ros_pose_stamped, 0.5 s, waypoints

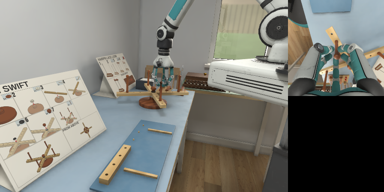R 546 69 182, 1 -1 -100, 95 -31 2, 27, tips 0 -21 146, 20 -7 146, 13 18 146, -12 17 147, -19 -6 147. Camera -209 736 428, 77 -56 -31, -58 -81 4
pose: {position: {x: 0.5460, y: 0.0689, z: 0.1815}, orientation: {x: 0.809, y: 0.588, z: 0.003, w: 0.009}}
gripper: {position: 0.0270}
thumb: {thumb_x: 0.0000, thumb_y: -0.0209, thumb_z: 0.1463}
index: {index_x: 0.0199, index_y: -0.0065, index_z: 0.1459}
middle: {middle_x: 0.0135, middle_y: 0.0184, middle_z: 0.1458}
ring: {ring_x: -0.0124, ring_y: 0.0167, ring_z: 0.1466}
little: {little_x: -0.0193, little_y: -0.0062, little_z: 0.1465}

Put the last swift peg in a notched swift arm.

pose: {position: {x: 0.5129, y: 0.0631, z: 0.2486}, orientation: {x: 0.809, y: 0.588, z: 0.003, w: 0.009}}
gripper: {position: 0.0510}
thumb: {thumb_x: 0.0000, thumb_y: -0.0328, thumb_z: 0.1466}
index: {index_x: 0.0309, index_y: -0.0100, index_z: 0.1470}
middle: {middle_x: 0.0196, middle_y: 0.0268, middle_z: 0.1467}
ring: {ring_x: -0.0193, ring_y: 0.0270, ring_z: 0.1468}
little: {little_x: -0.0310, little_y: -0.0098, little_z: 0.1467}
